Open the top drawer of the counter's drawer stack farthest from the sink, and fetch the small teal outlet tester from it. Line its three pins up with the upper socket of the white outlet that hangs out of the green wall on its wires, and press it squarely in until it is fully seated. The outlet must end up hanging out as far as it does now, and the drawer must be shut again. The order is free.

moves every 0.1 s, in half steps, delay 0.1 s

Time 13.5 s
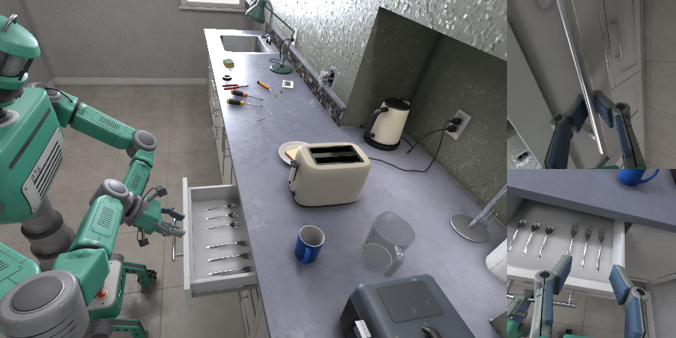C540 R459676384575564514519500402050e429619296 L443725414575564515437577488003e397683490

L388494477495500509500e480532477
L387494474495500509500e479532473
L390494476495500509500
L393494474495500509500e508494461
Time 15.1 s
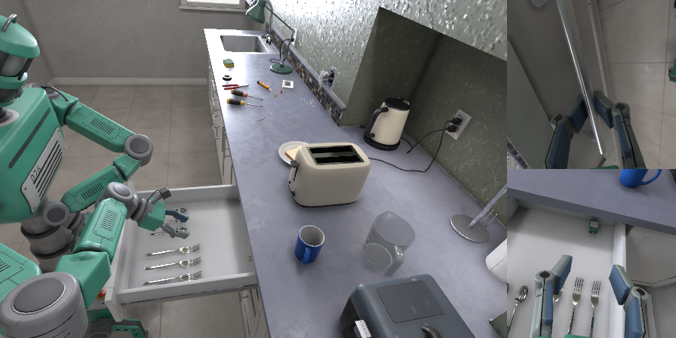C540 R463678384577562515519500402050e429621295 L393725404565574514427567486003e403671466

R588552512504496480500
R593554511506496479500
R593556511506496479500e509558517 Le500498500
R592556513504494478500e510558522
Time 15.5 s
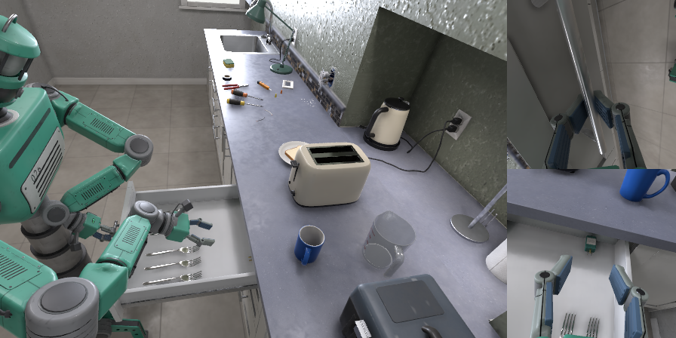C540 R483690387584550519522500402050e431630298 L393725404565574514427567486003e403671465

R590556512504494478500e510556528
R586558511504496480500e509556532
R571560509504498487500
R553564510503498490500
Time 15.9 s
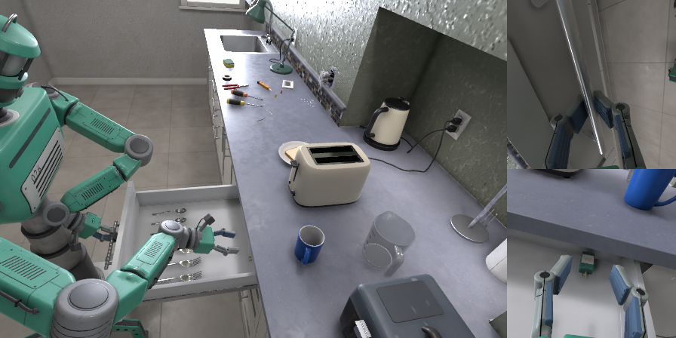C540 R502703389590538523525500403050e433642304 L393725404565574514427567486003e403671466

R537566509502498494500
R525564507
R515552506
R507536504
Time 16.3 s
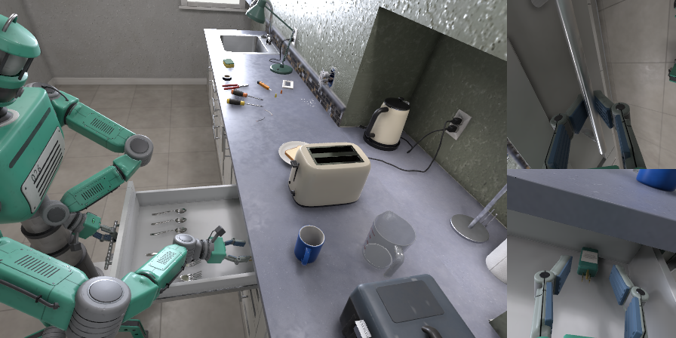C540 R510718391591535524526500403050e434652311 L393725404565574514427567486003e403671465

R502516501
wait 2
R498496501
R499496502
R505500504
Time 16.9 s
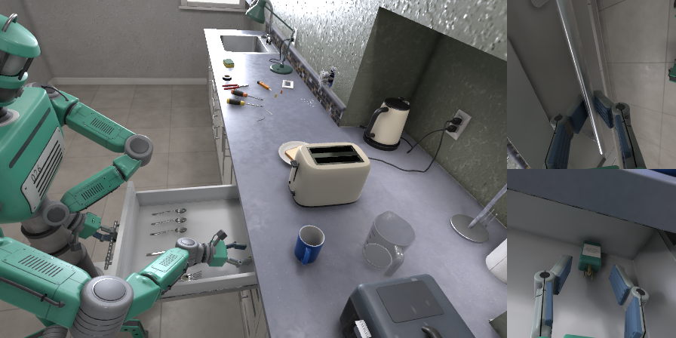C540 R511721391591535524526500403050e434655313 L392725404565574514427567486003e403671465

R513504504
R525510507
R533514508501498498500
R534514510
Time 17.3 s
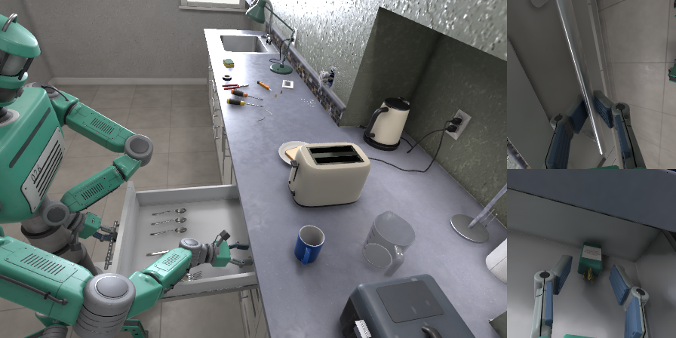C540 R515723392591535524526500403050e434657316 L392725404565574514427567486003e403671465

R531512507
R523508507
R513506504
R505500504
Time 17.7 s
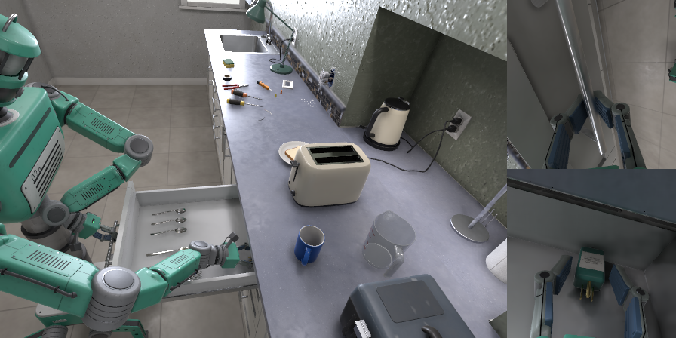C540 R522727393591534525527500404050e434660321 L392725404565574514427567486003e403671465

hold
hold
R498496499500500500472
R498496499
hold
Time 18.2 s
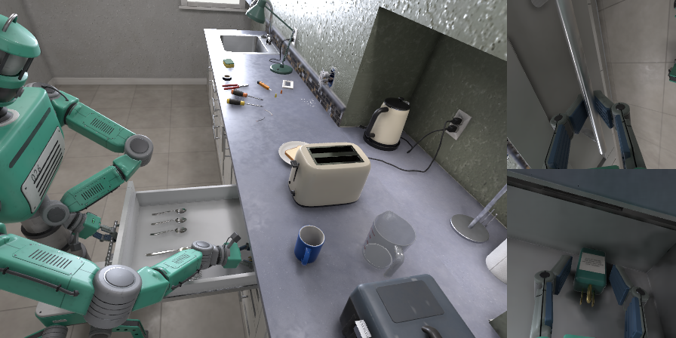C540 R523728394591534525527500404050e434660322 L392725404565574514427567486003e403671465

hold
hold
hold
R496494501
R492488500
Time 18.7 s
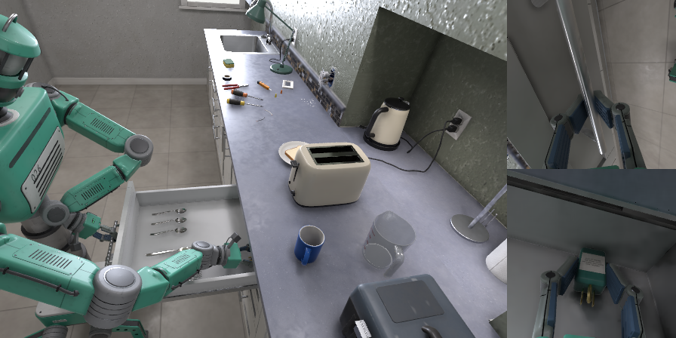C540 R523728394591534525527500404035e434660322 L392725404565574514427567486003e403671465

R486482498
R470474495
R454468493
R441466489
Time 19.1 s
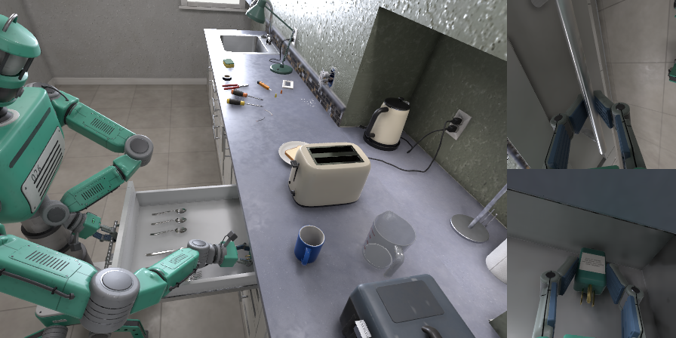C540 R518724393591534525527500404035e434658319 L392725404565574514427567486003e403671465

R433464486
R429462487
R431454488
R434436489
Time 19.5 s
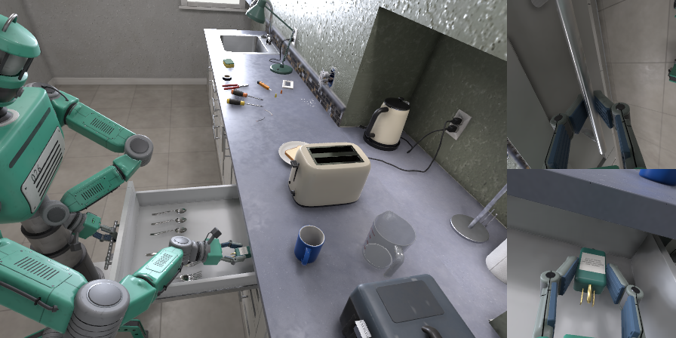C540 R505717390591534525527500404035e433653310 L392725404565574514427567486003e403671465

R443418489
R450406491
R454404493
R462416493
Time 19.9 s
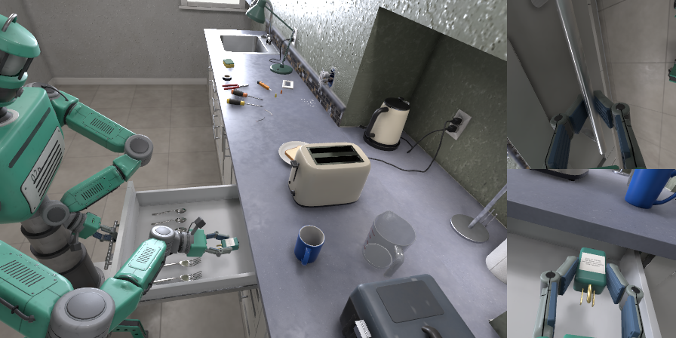C540 R493701388590534525527500404035e431645301 L392725404565574514427567486003e403671466

R472436496
R485464500
hold
hold
